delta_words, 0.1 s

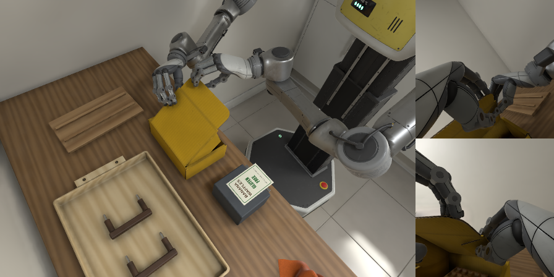R -65 610 538, 18 49 -85, -63 -61 -48, 2, tips 16 35 134, 25 53 134, 6 54 134, -11 57 131. L 19 565 581, -70 71 -12, 70 71 11, 37, tips 14 -24 134, 25 -78 135, 7 -77 135, -11 -77 132. Base. Camera 751, 6 83 55, 100 -7 0

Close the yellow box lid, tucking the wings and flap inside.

R left 1 down 2 near 1 tipaway 0 close 2t494516495i499496499m499491495r500497499 L right 6 down 24 away 8 tipaway 0 close 1t500500500i500501500r500500500 B500500500
